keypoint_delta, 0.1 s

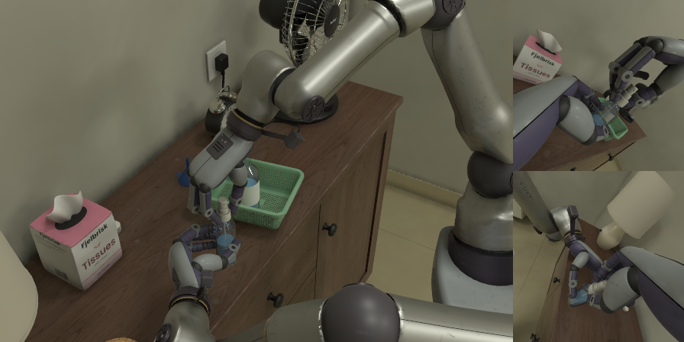R -74 724 773, 0 100 3, -83 2 -55, 16, tips 16 31 137, 24 66 138, 5 62 137, -11 28 72. L -73 785 772, 62 20 76, 76 5 -64, 31, tips 17 -26 137, 24 -73 138, 6 -74 138, -14 -72 134. Camera 933, -1 63 77, 100 2 0

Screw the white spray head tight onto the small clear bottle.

R500501501487501488508499512t502512497i499492497m500496498r500500500 L500499499489500511511501492t502470491i499518494m500510496r500505499
